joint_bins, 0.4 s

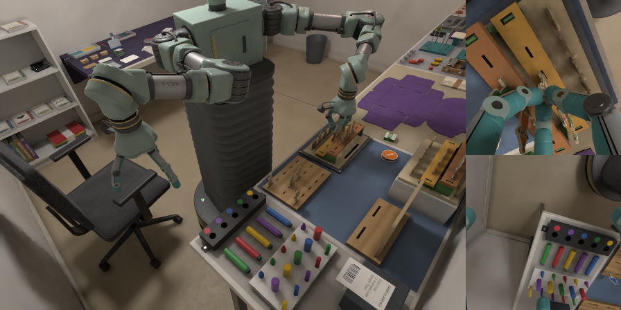R joints 93 -8 72 100 31 138 -55, 429 -455 308, 0 0 -100, 0 100 0, 142, tips 0 -82 147, 71 41 147, -71 41 147. L joints 83 52 -98 115 -126 96 -132, 425 250 102, -5 -1 -100, -97 -23 5, 0, tips 0 10 146, 5 -4 146, -6 -4 146. Torso joints 406. Base. Camera 947 -486 781, -65 34 -68, 53 84 -9

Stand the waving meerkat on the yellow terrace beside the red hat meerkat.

128 128 128 128 128 128 128 255 128 128 128 128 128 128 128 128 128 126 129 129 127 128 124 126 11 128 128 128 128 128 128 128 128 128 128 128 128 128
